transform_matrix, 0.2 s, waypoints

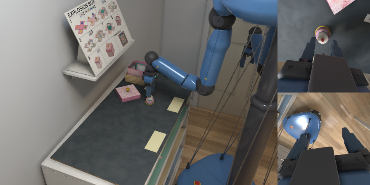R 289 -369 966, 0 0 -100, 0 -100 0, 94. L 373 367 953, 0 0 -100, 58 -81 1, 43. Base. Camera -700 1139 1881, 69 -44 -58, -54 -84 1
right matrix: 1.000 0.000 0.000 0.289 0.000 -1.000 0.000 -0.369 0.000 0.000 -1.000 0.966; gripper: 0.094
left matrix: 0.815 0.580 0.005 0.373 0.580 -0.815 -0.005 0.367 0.001 0.007 -1.000 0.953; gripper: 0.043
base: 0.000 0.000 0.000

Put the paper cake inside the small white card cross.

left matrix: 0.815 0.580 0.002 0.371 0.580 -0.815 -0.002 0.368 0.000 0.003 -1.000 0.952
